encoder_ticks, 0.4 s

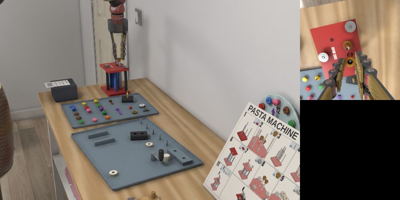R joints -10 51 16 49 0 64 121, 812 144 193, 0 1 -100, 94 -35 0, 21. Torso joints 311. Base. Camera -209 -1566 745, 54 76 -37, 81 -58 -1
1931,2626,2227,2602,2053,2782,3422,21,311,0,0,2048

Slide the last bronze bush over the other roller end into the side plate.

1931,2631,2231,2601,2053,2772,3422,17,311,0,0,2048
